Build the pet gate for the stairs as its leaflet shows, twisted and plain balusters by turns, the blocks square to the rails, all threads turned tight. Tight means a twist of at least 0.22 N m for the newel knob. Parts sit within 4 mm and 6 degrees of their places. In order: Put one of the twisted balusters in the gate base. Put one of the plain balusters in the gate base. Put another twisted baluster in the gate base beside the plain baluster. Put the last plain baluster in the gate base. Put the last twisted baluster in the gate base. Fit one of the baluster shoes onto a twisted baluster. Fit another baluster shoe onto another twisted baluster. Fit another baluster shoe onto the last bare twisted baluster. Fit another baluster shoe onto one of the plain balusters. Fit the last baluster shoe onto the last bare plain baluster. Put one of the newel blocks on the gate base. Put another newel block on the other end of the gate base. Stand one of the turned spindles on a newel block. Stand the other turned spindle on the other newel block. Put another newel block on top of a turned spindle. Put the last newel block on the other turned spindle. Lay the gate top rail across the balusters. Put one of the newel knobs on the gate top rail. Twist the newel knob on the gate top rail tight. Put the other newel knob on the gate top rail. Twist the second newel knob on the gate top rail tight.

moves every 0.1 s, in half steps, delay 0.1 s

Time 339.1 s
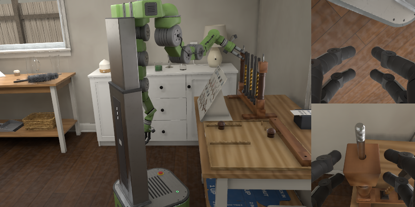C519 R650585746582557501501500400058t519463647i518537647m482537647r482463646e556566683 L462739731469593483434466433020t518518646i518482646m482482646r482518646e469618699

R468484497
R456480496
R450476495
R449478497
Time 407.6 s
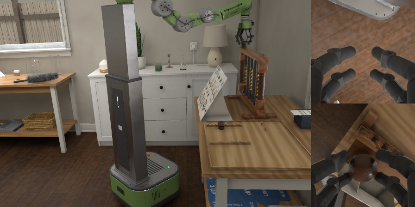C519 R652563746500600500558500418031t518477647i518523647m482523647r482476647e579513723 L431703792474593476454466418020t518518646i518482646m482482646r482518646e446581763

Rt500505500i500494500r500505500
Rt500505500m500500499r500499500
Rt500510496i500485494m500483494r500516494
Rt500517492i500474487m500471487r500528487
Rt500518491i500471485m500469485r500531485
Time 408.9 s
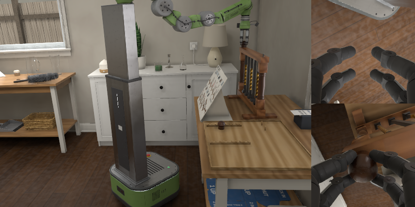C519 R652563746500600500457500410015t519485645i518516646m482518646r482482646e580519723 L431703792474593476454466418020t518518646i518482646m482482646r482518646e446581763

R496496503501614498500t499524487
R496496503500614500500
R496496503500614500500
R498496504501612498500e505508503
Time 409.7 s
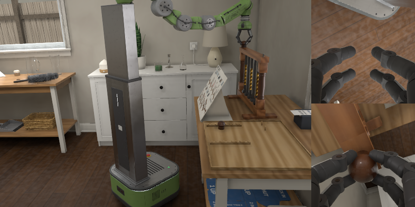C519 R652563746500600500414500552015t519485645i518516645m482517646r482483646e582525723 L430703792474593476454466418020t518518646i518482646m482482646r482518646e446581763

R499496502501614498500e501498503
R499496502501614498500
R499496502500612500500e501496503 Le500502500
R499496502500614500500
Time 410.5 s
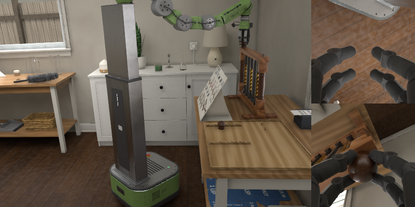C519 R652563746500600500560500580015t519485645i518516645m482517646r482482646e582525724 L430703792474593476454466418020t518518646i518482646m482482646r482518646e446581763

R498496499501612498500e502498501
R498496499502612501500
R498496499502614501500
R498496499501614498500
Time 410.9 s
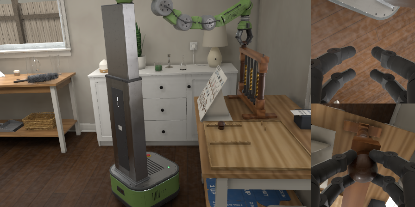C519 R652563746500600500600500510015t519485645i518516645m482517646r482482646e582525724 L431703792474593476454466418020t518518646i518482646m482482646r482518646e446580763

R497496501501588498500
R497496501500544500500
R497496501500512500500
hold
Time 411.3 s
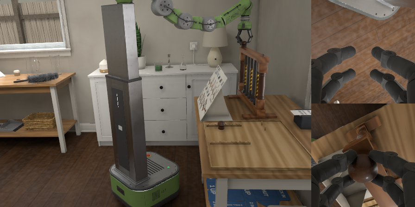C519 R652563746500600500587500451015t519485645i518516645m482517646r482482646e583527724 L431703792474593476454466418020t518518646i518482646m482482646r482518646e446581763

hold
Rt499513495i501479491m501478491r501522491
Rt500499500i500499500m500499500r500501500
Ri500501500m500501500r500499500
Rt500499500i500501500m500501500r500499500
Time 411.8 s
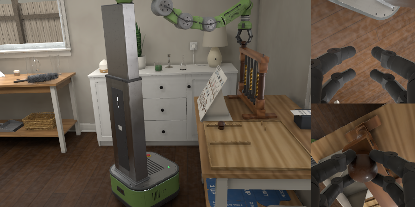C519 R652563746500600500587500450018t520483646i518517646m482519646r482480646e583527724 L431703792474593476454466418020t518518646i518482646m482482646r482518646e446581763

Rt500499499i500501499m500501499r500499499
Rt500498500i500502500m500502500r500499500
Rt499494500i500507500m500505500r500496500
Rt499493501i500508500m500506500r500495500
Rt499495501i500506500r500495500
Ri500502500m500502500r500498500
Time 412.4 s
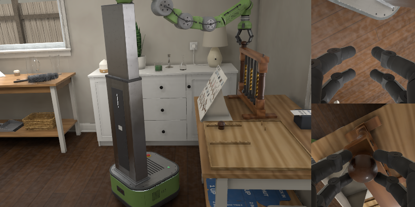C519 R652563746500600500587500451031t519477646i518523646m482524646r482476646e583527724 L431703792474593476454466418020t518518646i518482646m482482646r482518646e446581763

R496498498500476500500
R496496498500432500500r500501500
R496498498500400500500e495482497 Le499502502
R496498498500388500500
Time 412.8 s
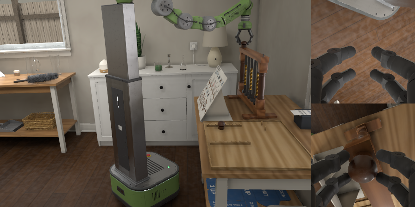C519 R652563746500600500596500471035t518475646i518526646m482526646r482474646e583526724 L431703792474593476454466418020t518518646i518482646m482482646r482518646e446581763

R496498500500386500500
R496496500500388500500
R496498500498388499500
R496498498498388499500
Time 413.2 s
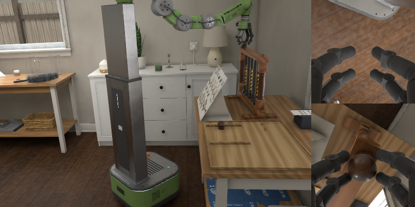C519 R652563746500600500586500551035t518475646i518525646m482526646r482474646e581523723 L431703792474593476454466418020t518518646i518482646m482482646r482518646e446581763

R496498500500386500500
R496498498500386500500e496474498 Le499502502
R498496499500388500500
R497496501500388500500
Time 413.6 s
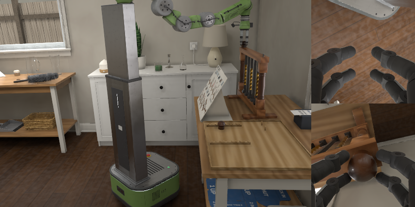C519 R652563746501600500520500598035t518475646i518525646m482526646r482474646e580519723 L431703792474593476454466418020t518518646i518482646m482482646r482518646e446581763

R496498500498386499500
R496498500498386499500
R496498500500388500500e500492500
R498496499500388500500e502500501
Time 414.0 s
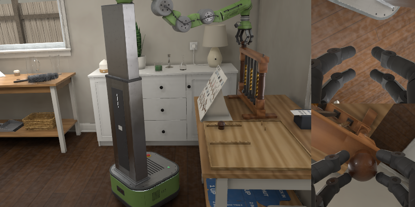C519 R652563746501600500441500581035t518475646i518525646m482526646r482474646e579514723 L431703792474593476454466418020t518518646i518482646m482482646r482518646e446581763

R498498499500388500500e502506501
R498498499500388500500
R496498498498386499500e500496500
R496496500498386499500e499500502
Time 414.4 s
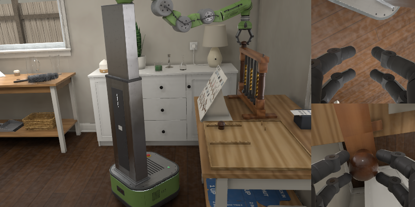C519 R652563746500600500401500511035t518475646i518525646m482526646r482474646e579514723 L431703792474593476454466418020t518518646i518482646m482482646r482518646e446581763

R496498500500386500500
R496498500500388500500e502500501
R498498499500388500500e502504501
R498498499500388500500e502502501
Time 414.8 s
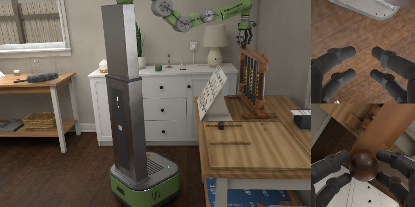C519 R652563746500600500425500434035t518475646i518525646m482526646r482474646e579514723 L431703792474593476454466418020t518518646i518482646m482482646r482518646e446581762

R498496499500386500500e500500500
R496498500500386500500 Le502498505
R496498500500386500500e497498501
R496498500501388498500e500506500
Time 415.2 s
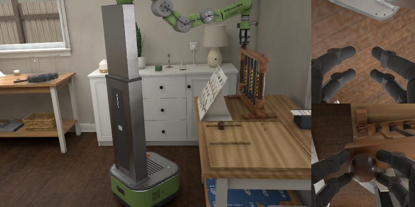C519 R652563746500600500498500400035t518475646i518525646m482526646r482474646e579513723 L431703792474593476454466418020t518518646i518482646m482482646r482518646e446581762

R496500500500412500500
R498496499500456500500
R498496499500488500500
hold
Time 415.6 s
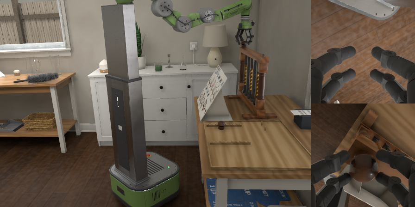C519 R652563746500600500555500417035t518475646i518525646m482526646r482474646e579513723 L431703792474593476454466418020t518518646i518482646m482482646r482518646e446581762

hold
R496498500t500505500i500496500m500495500r500505500
Rt500509500i500490500m500490500r500510500
Rt500507499i500490498m500490498r500510498
Rt500501500i500500501m500500501r500501500
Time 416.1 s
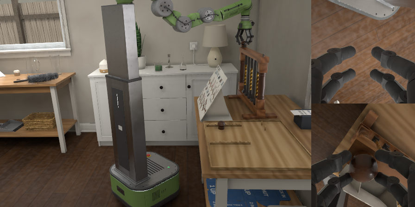C519 R652563746500600500556500417027t518479646i518522646m482522646r482478646e579513723 L431703792474593476454466418020t518518646i518482646m482482646r482518646e446581762

Rt500505498i500493498m500491497r500509497
Rt500517493i500477490m500475489r500526489
Rt500528486i500462479m500461478r500539478
Rt500528485i500461476m500459475r500542475
R496496500501522498500t499523488i500465480m500462479r500538478
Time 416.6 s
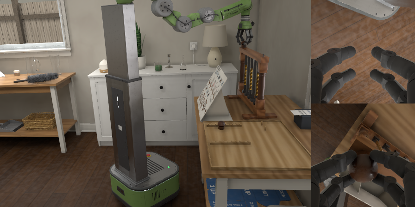C519 R652563746500600500556500417015t519485645i518516645m482519645r482482646e579513723 L431703792474593476454466418020t518518646i518482646m482482646r482518646e446581762

R496496500501564498500t498516493i500474487m500471486r500530485
R497496501500596500500
R496496500500606500500t498517492i500472486m500469485r500532484
R496496500500606500500t499520489i500468482m500465481r500536480
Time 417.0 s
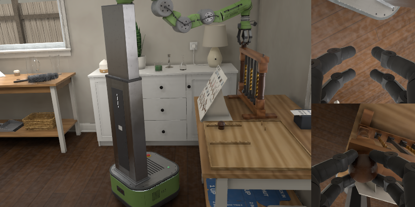C519 R652563746500600500519500402014t520486645i518516645m482518645r482482646e579516723 L431703792474593476454466418020t518518646i518482646m482482646r482518646e446581762

R497496501500606500500t499523488i500465479m500462478r500539477
R497496501501606498500t498524487i500464478m500461477r500540476
R496496503501604498500
R496496503500606500500t498522488
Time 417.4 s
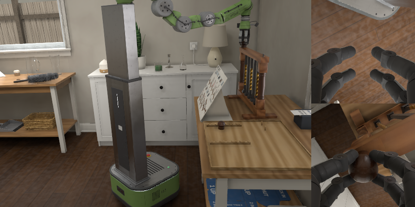C519 R652563746500600500444501417013t520487644i518516645m482518645r482482645e580520723 L431703792474593476454466418020t518518646i518482646m482482646r482518646e446581762

R496496503500606500500m501462478r501538478
R496496503500606500500
R496496503500606500500
R496496503500606500500i501465479r501538477
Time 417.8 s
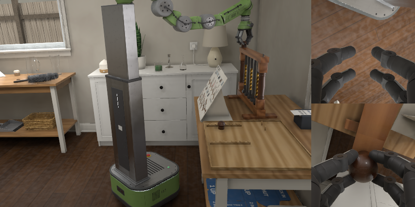C519 R652564746500600500402500480013t520487644i518516645m482518645r482482645e581523723 L431703792474593476454466418020t518518646i518482646m482482646r482518646e446581762

R496496503500606500500e501502503
R498496504500604500500e501496503
R498496504500606500500
R498496504501594498500e499496502 Le500502500
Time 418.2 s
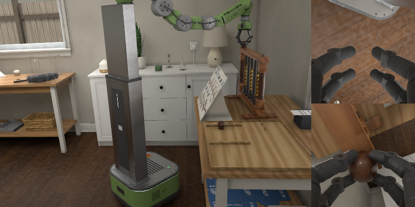C519 R652564746500600500416500555013t520487644i518516645m482518645r482483645e582525723 L431703792474593476454466418020t518518646i518482646m482482646r482518646e446581762

R499496502500574500500
R499496502500560500500i501464479m501461478r501538478
R499496502500556500500i501464479m501461478r501538478
R499496502501554498500i501464479m501461478r501538478e501498503
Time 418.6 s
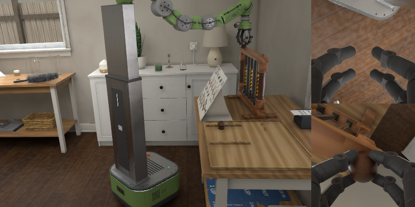C519 R652564746500600500460500592013t520486645i518516645m482518645r482482645e582525723 L430703792474593476454466418020t518518646i518482646m482482646r482518646e446581762

R499496502500554500500i501465479m501462477r501538477
R499496502500554500500i501465479m501462477r501538477
R499496502500556500500i501465480m501462478r501538478e502496501 Le500502500
R499496502501556498500i501465479m501462477r501538477
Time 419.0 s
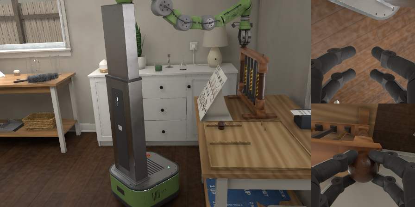C519 R651564746500600500498500600013t520486645i518515645m482518645r482482645e582525723 L430703792474593476454466418020t518518646i518482646m482482646r482518646e446581763

R500496500501556498500i501465479m501461477r501539477
R500496500500548500500i501465479m501461477r501539477e502492501 Le500502500
R500496500500534500500i502465479m502461477r502539477
R500496500500524500500i502465479m502461477r502539477
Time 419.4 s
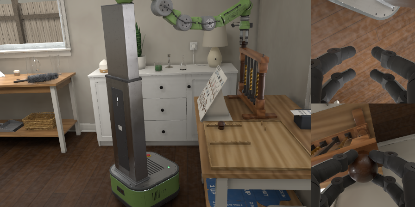C519 R651564746500600500535500594013t520486645i518515645m482518645r482482645e582525723 L430703792474593476454466418020t518518646i518482646m482482646r482518646e446581763

R500496500500520500500i502465479m502461477r502539477
R500496500501518498500i502465479m502461477r502539477
R500496500501520498500t498523488i502465479m502461477r502539477
R500496500500520500500i502465479m502461477r502539477
